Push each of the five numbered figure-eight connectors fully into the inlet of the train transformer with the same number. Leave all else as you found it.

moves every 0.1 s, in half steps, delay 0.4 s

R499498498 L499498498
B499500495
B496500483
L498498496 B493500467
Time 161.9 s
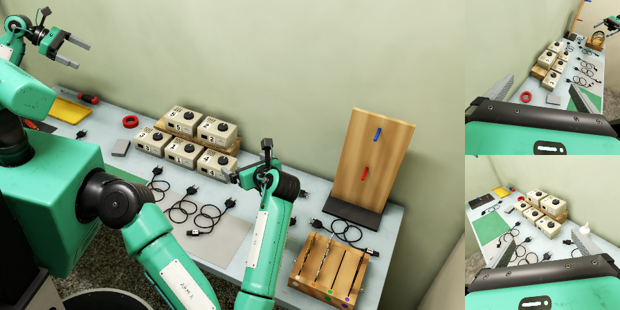C542 R506706472461543581589495545110e503731351 L373686577589546496494503400110e284732536

B490500452
B487500440
B485501433
B485501430
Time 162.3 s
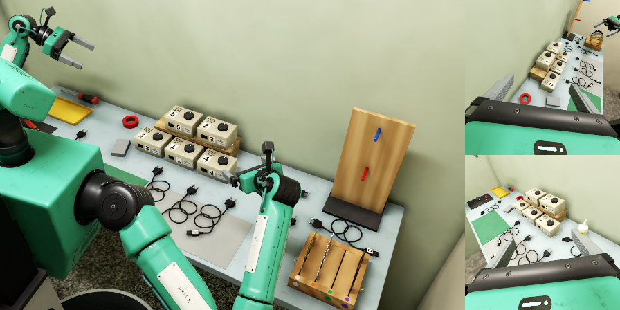C542 R507706469462543582590495544110e501731348 L376686577589546494492502400110e286732537

B486501432
R496498502 B487500438
B490500449
B493500464
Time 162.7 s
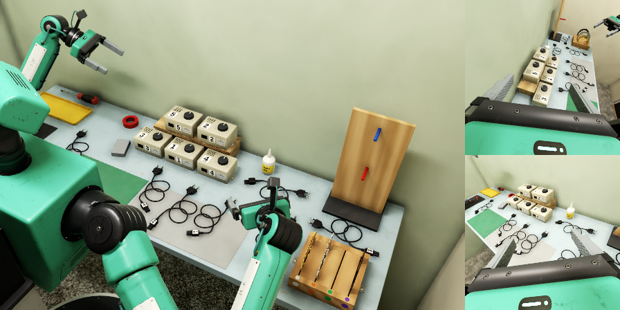C542 R513706441476543587596495528110e486731323 L401686568586546479475503403110e305732545

B496500480
hold
hold
hold
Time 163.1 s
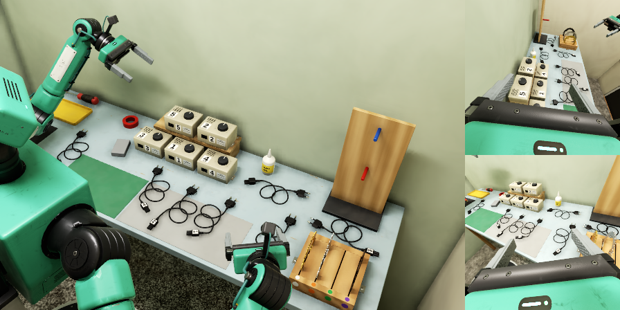C542 R512706408494543590599495509110e466731299 L427685555581546463457503410110e327732550

hold
hold
R497498499
R498500501
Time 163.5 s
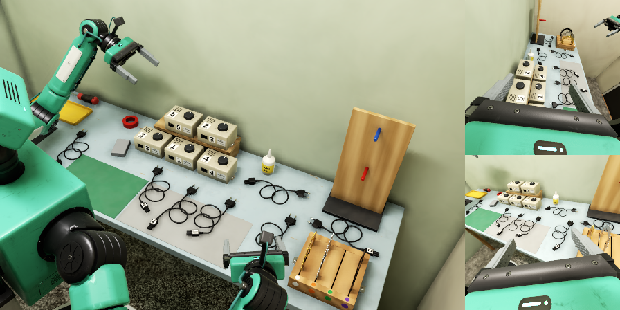C542 R512706405496543590600495507110e462731295 L430686553580546461455502411110e332732551

R498502505502498499500
R498504508503496501500e508508507
R498506510504496503500e510514510
R499508514505496502500e508516511
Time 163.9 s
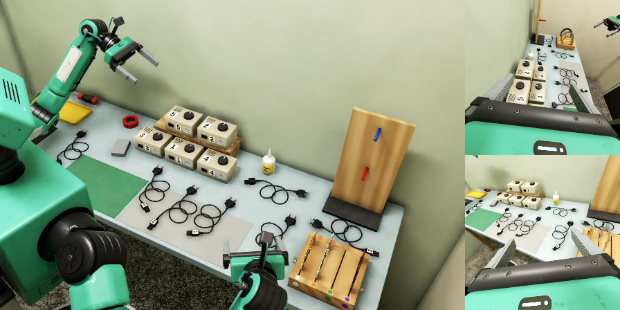C542 R512706405496543590600495507110e462731295 L430686553580546461455503411110e332732550

R499508519507494501500e513518516
R498510522507492501500e515522519
R497514524507490501500e519522522
R497516529507488501500e519524524
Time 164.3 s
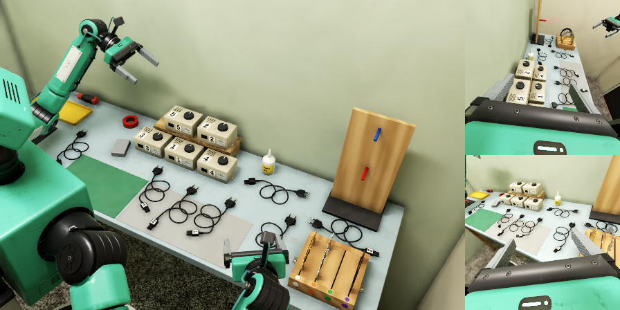C542 R512707407493541591599496509110e463733296 L430686553580546461455503411110e332732551

R497516536509488500500e524526528
R493516542512488501500e523526531
R491516546512486501500e525528534
R488516550511484499500e530528539
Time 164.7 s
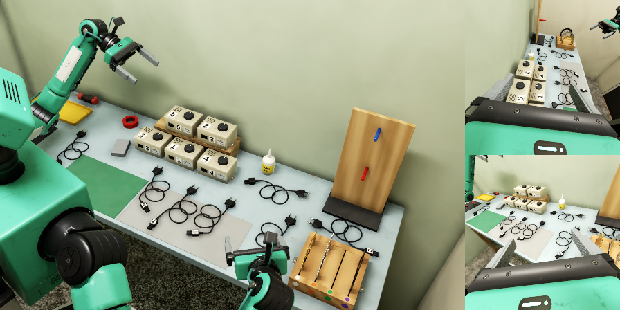C542 R512711412487536592599496516110e465737300 L430686553580546461455503411110e332732551

R485516553511482499500e533528544
R484516559511482499500e535526545
R479516563511482499500e537524548
R477516567512480498500e539524552
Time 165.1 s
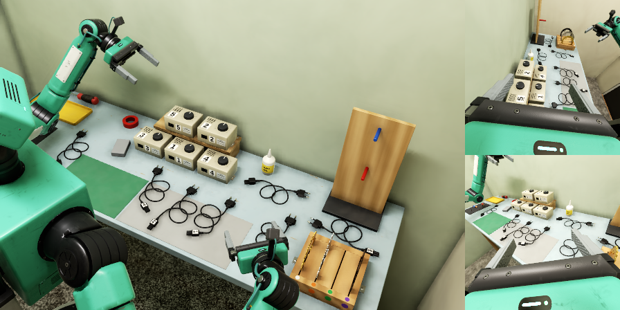C542 R511714421477529593597495525110e470743307 L430685553580546461455503411110e332732550

R472514570512478496500e539520556
R466514573511478494500e541516560
R461514575511476492500
R454514575512474489500
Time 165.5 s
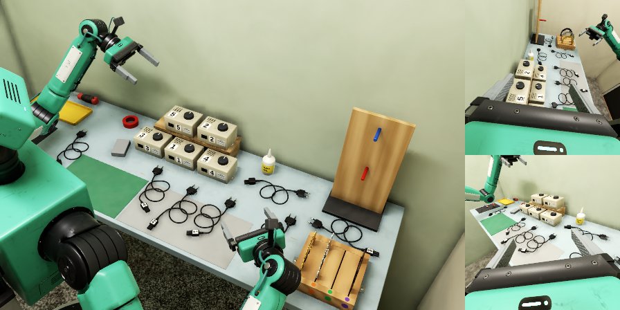C542 R508718434465522591592492538110e477749316 L430686553580546461455503411110e332732550

R445512575512474484500e541510569
R434512572512472480500e541508571
R424514570515468474500e538510579
R412514568519462467500e537512589
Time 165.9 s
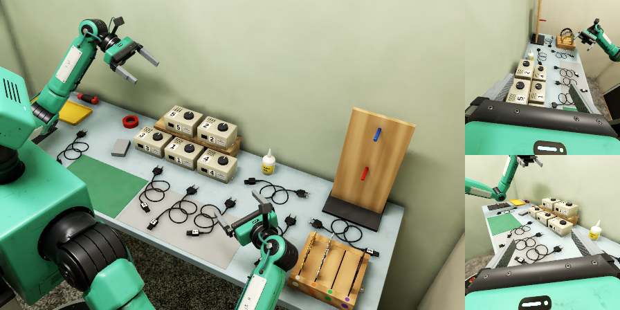C542 R501722450450516585584483552110e486753328 L430686553580546461455503411110e332732550

R401510565522460461500e533508596
R393508559525458457500e531504599
R388506553528454455500e531498604
R388506544529452453500e530490607
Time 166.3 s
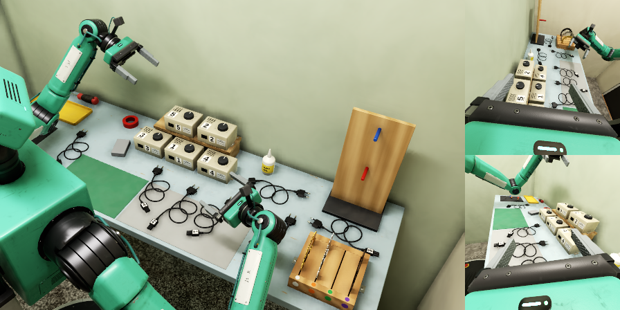C542 R487725466435518574566465567110e494755344 L430686553580546461455503411110e332732551

R389506539531452452500e527482606
R393508530531452452500e526472604
R400512522529450453500e525466602
R407516513529448453500e523458601
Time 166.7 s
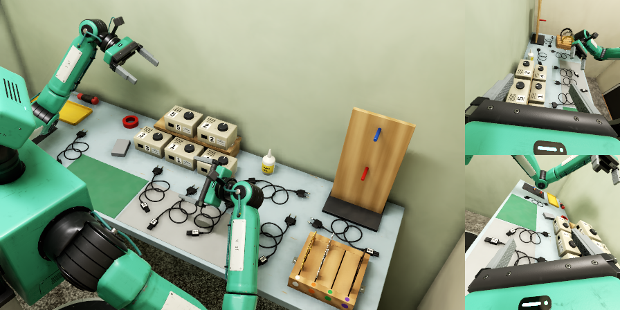C542 R465728479421528555528437573110e501756364 L430686553580546461455503411110e332732551

R416518509529448453500e520452596
R425522504527448454500e518444593
R436524498525450453500e515440587
R448526496523450454500e511438580
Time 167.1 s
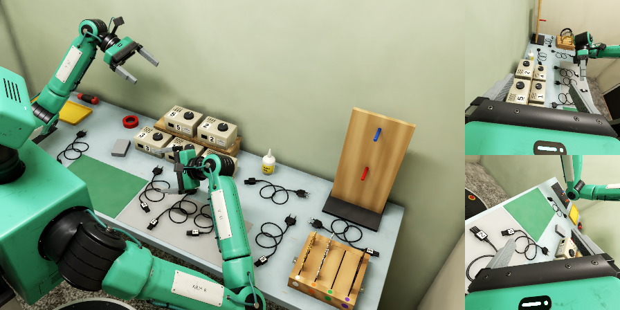C542 R443731485418547533478422558110e507751386 L430686554580546461455503411110e332732550

R460528494522452456500e508436573
R471530493518454458500e506434567
R481530490517456459500e502432563
R489528492515458460500e499434557
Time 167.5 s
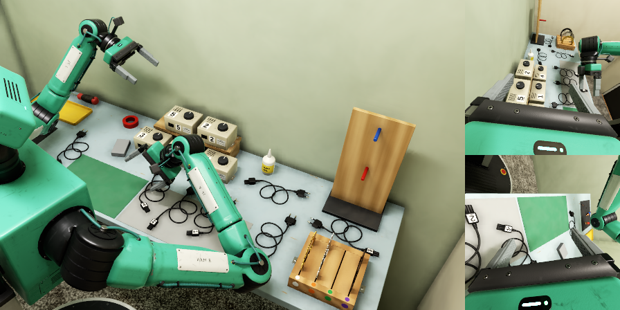C542 R428736486430569515435429527110e511740406 L430686554580546461455503411110e332732551

R497526490511460462500e496434552
R504524491510462463500e497438545
R510520493507466467500e494442540
R512518493506468469500e495448532
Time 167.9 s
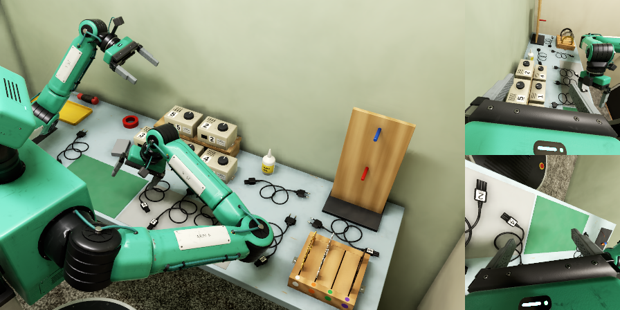C542 R423742485448585506415448496110e512726420 L430686554580546461455503411110e332732551

R515516494505472472500e493448529
R518512495505476475500e493452524
R519508497502480478500e494460519
R516508496501482481500e492466518
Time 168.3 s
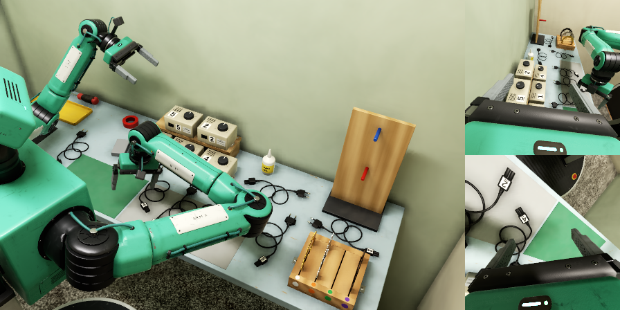C542 R423748484474597500409476466110e511712430 L430686554580546461455503411110e332732551

R514506497500486484500e492472515
R512504496501490488500e494478510
R508502498502492492500e499488503
R504500498502496495500
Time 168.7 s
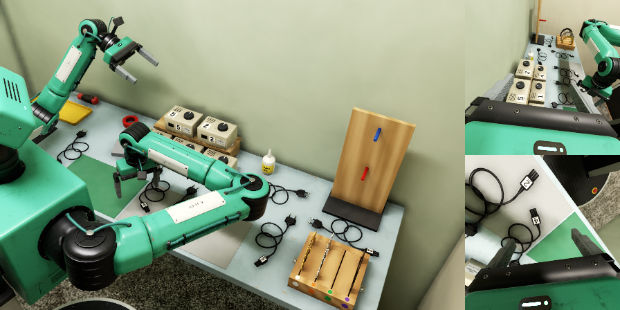C542 R427751484491600500414492450110e510702435 L430686554580546461455503411110e332732551

hold
R501498497
hold
hold
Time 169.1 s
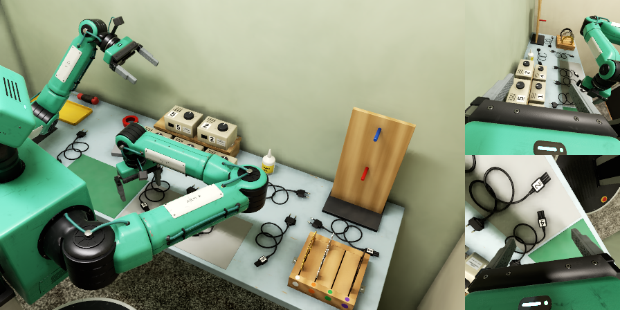C542 R429752484499600500418500443110e509697437 L430686554580546461455502411110e331732550

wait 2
R500498496
hold
R500498496
hold
R501498497
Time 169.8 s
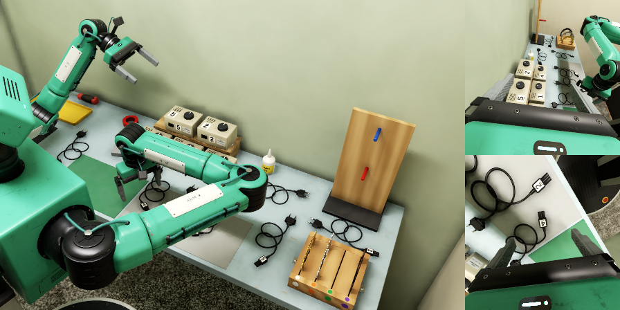C542 R429752484500600500417500444110e509697438 L430686554580546461455503411110e331732550

hold
R501500497500500500460
R500504496500500500460
R500512496500500500460
R502518495500500500460
R501522493500500500466
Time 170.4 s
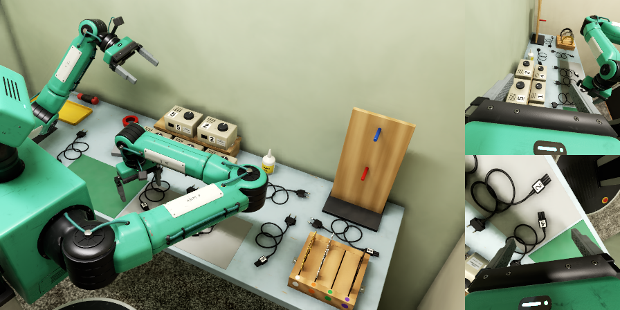C542 R429752483500600500417500444110e509697438 L430686554580546461455503411110e331732550

R501524493
R499526494
R500526496
R500528496
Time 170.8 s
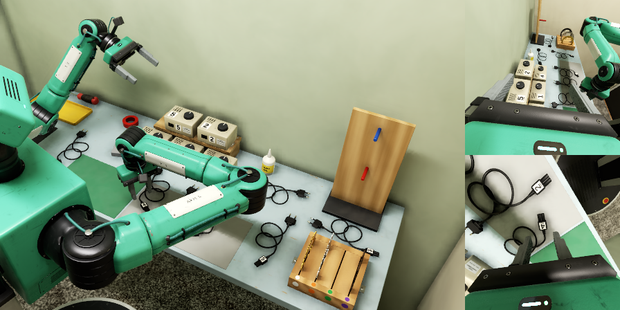C542 R429754483500600500417500444042e509699437 L430686554580546461455503411110e331732550

R502530495
R501526497
R501518497
R499510498
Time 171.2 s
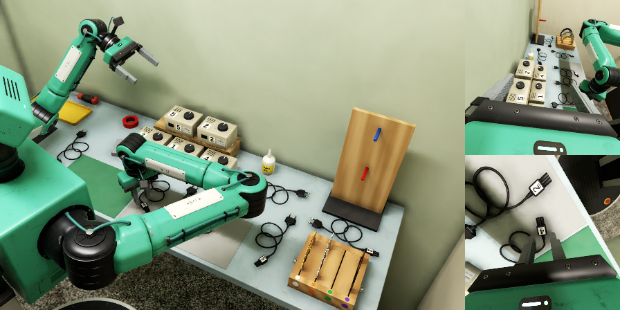C542 R429761482500600500417500444028e509702437 L430686554580546461455503411110e331732550

hold
hold
R501500497502500499472
hold
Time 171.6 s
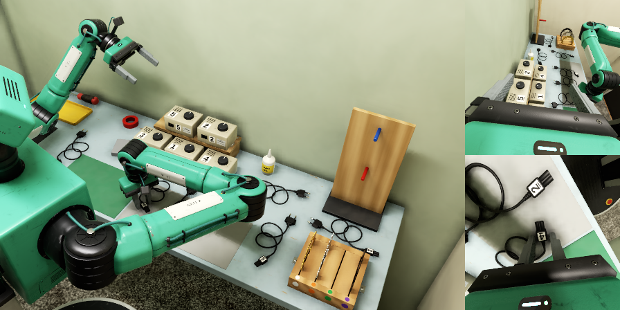C542 R429766482500600500417500444028e509705436 L430686554580546461455503411110e331732550

hold
hold
hold
hold
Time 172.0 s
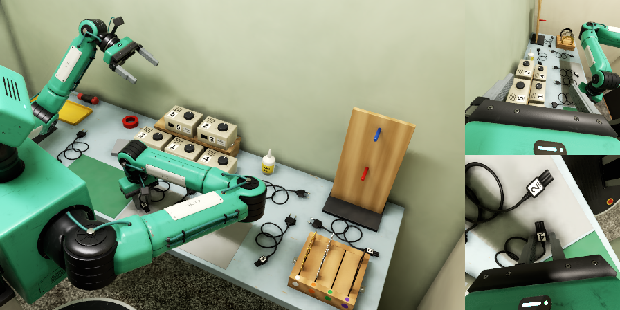C542 R429766482501600500417501444019e509705436 L430686554580546461455503411110e331732550

R502488499501512502500
R504478500503526501500
R510464502507544501500
R513452502509558500500
R514448504508564502500
R514448506509566504500
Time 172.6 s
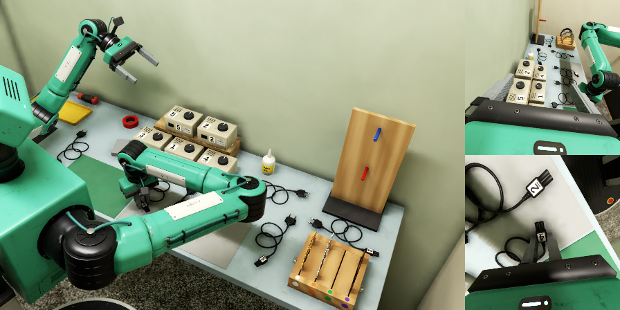C542 R429766482500600500416500446018e509705436 L430686554580546461455503411110e331732550

R517454507509568504500
R519460506509568504500
R519468506509568504500
R520474507510568506500
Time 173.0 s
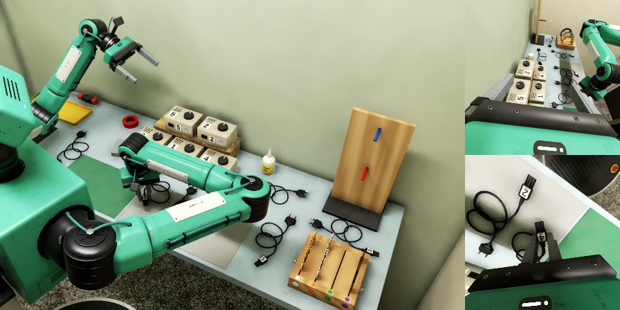C542 R432757483501600505402501482018e511702434 L430686554580546461455503411110e331732550

R522480507511568508500
R523484508511568508500
R523490508509568509500
R525492509509568509500
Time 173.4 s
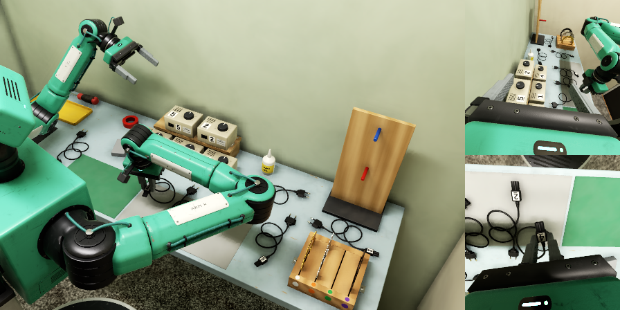C542 R436748485501599511405498532018e513700430 L430686554580546461455503411110e331732550

R525494509510568510500
R525496509508566511500
R525498509507568512500
R525498509507568512500
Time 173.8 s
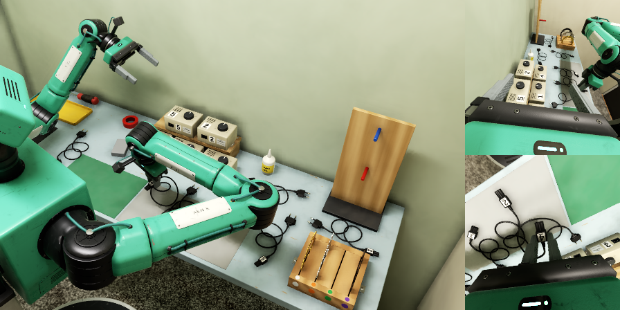C542 R440745487502599517433489573018e515701427 L430686554580546461455503411110e331732550

R525498509505566513500
R525498509502566512500
R525500509500568513500e502508495
R525500509500568513500
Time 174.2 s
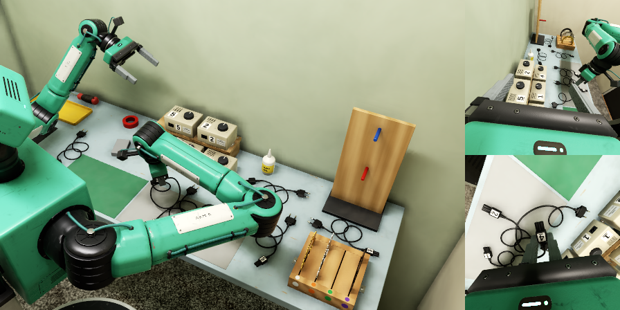C542 R446744489504598521477481595018e516704423 L430686554580546461455503411110e331732550

R525500509498568513500
R524502510495566512500
R525506512497566511500
R525508514497568511500
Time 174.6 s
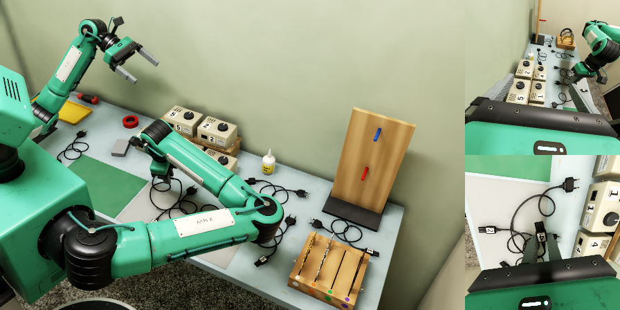C542 R451745492504598520527480594018e517706421 L430686554580546461455503411110e331732550

R526512515496568509500
R525516516496568509500
R524520519495568507500
R525524521495568507500
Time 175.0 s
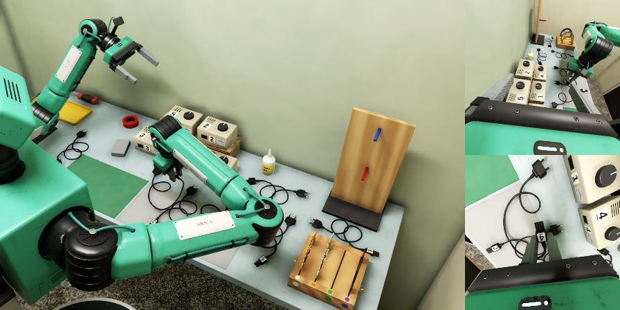C542 R457745494504599515570486570019e517709420 L430686554580546461455503411110e332732551

R527528524495568507500
R526534527494568506500
R526534527495564503500
R524532523495560503500
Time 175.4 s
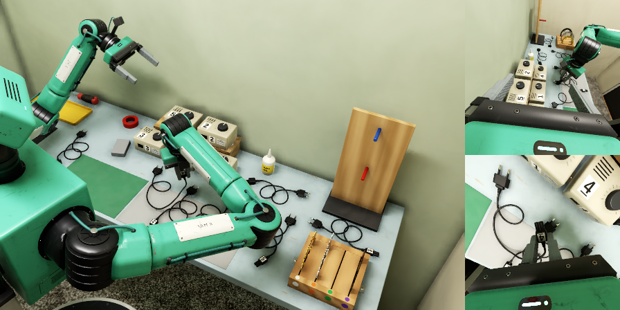C542 R462749498503600509596494527019e516713421 L430686554580546461455503411110e332732551

R517524518496546502500
R510516510498530501500
R505506504500514500500
R502500499
